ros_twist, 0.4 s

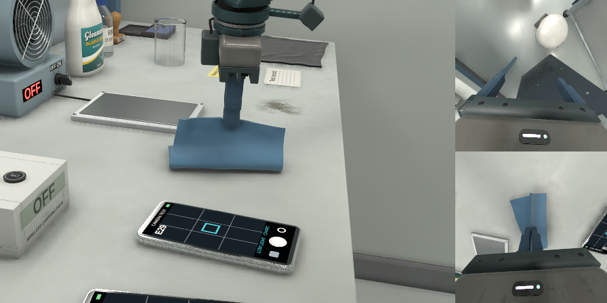R 369 -655 68, -7 -11 -99, 52 84 -13, 2. L 724 239 96, 0 0 -100, 0 100 0, 110. Camera 771 -126 314, -55 -73 -41, -81 58 7

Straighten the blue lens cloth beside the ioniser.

right_twist: {linear: {x: -0.010, y: -0.018, z: -0.011}, angular: {x: -0.01, y: 0.00, z: -0.03}}
right_gripper: {position: 0.000}
left_twist: {linear: {x: 0.000, y: 0.000, z: 0.000}, angular: {x: 0.00, y: 0.00, z: 0.00}}
left_gripper: {position: 0.110}
